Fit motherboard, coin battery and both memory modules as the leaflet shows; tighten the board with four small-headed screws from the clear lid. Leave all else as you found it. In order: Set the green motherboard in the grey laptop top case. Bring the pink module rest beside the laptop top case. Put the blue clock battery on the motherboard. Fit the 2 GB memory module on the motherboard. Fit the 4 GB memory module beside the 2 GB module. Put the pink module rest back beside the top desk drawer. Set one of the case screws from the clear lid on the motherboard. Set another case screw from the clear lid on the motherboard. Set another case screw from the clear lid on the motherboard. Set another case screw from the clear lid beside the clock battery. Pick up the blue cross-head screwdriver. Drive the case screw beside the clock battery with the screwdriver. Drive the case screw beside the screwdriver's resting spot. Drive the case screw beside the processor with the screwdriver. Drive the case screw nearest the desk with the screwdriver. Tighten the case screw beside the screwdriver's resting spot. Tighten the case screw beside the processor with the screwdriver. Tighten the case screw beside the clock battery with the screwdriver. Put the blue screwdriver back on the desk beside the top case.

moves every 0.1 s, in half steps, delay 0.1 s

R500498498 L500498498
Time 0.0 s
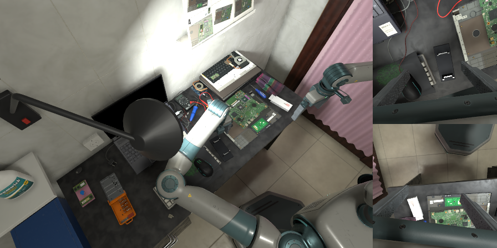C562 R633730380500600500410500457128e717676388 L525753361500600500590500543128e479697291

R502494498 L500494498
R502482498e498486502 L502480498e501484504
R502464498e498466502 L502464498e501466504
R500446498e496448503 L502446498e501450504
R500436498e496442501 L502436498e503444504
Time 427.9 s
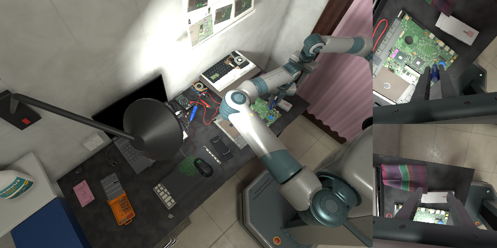C562 R640750443500600500563500423061e723699444 L607757409500600500598500479020e540677359

L502504498502638500500
L504504497502638500500
L504504497502638500500
L503504495502638500500
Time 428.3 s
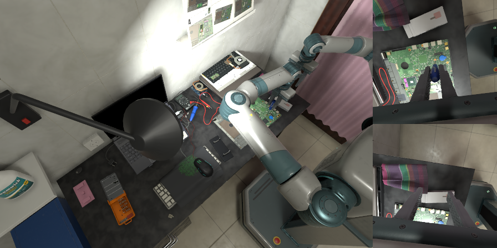C562 R640750443500600500563500423061e723699444 L608757409501600500549499413020e540678359

L501504496502638500500e500506500
L501504496502638500500
L501504496500638500500
L499504496500636500500
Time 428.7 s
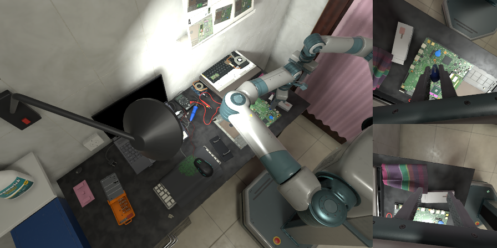C562 R640750443500600500563500423061e723699444 L608757408500600500466500406020e540679359

L499504494500636498500e498510498
Re498500500 L497504494500636498500
L497504494502638498500
L497504496500638498500
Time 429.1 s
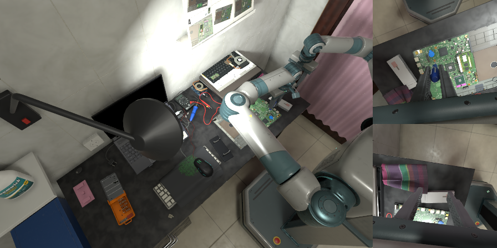C562 R640750443500600500563500423061e723700444 L608757408500600499407499463020e540679359

L497504496500636498500
L497504496500606498500
L499504496500560498500
hold
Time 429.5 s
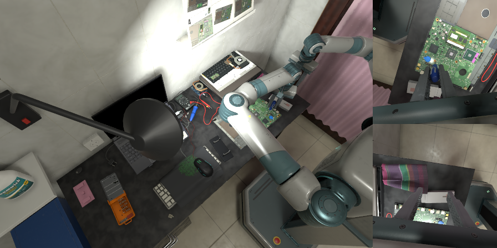C562 R640750443500600500563500423061e723699444 L607757408500600500409500542020e539680359

L502504498500506500500
hold
hold
L502504498500490498500
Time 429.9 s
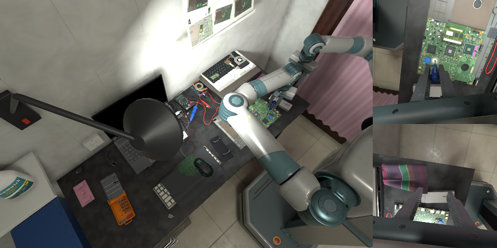C562 R640750443500600500563500423061e723699444 L607757408499600500414500551020e539681359

L502502498500452498500e502500502
L504500497500406500500
L504500499500376500500
L504500499500364500500e502500502
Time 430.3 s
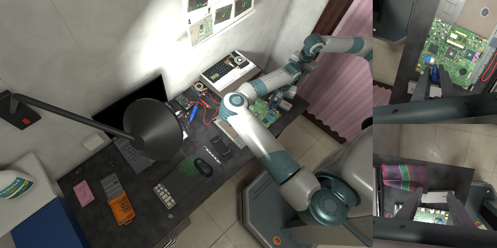C562 R640750443500600500563500423061e723699444 L608757408500600499404500528020e539680359

Re496504501 L504500499502362500500
L502500500502362500500e502496502
L502500502502364500500
L500500502502364500500e502494500
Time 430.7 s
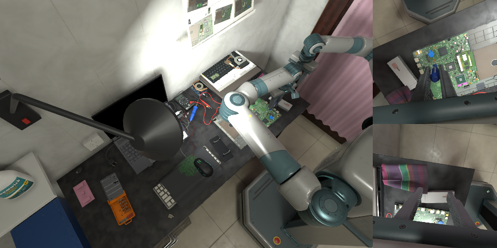C562 R640750443500600500563500423061e723699444 L608757408500600500415499447020e540680359

L500500502500364500500
L500500502502362500500
L498500502502362500500e502496502
L498500500502364500500
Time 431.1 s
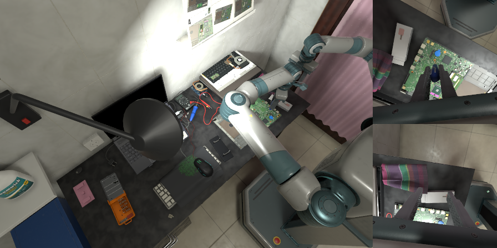C562 R640750443500600500563500423061e723700444 L608757409500600499484499401020e540679359

L498500500502364500500
L496500501500364500500e500496500
L496500501500364500500
L496500499500364500500
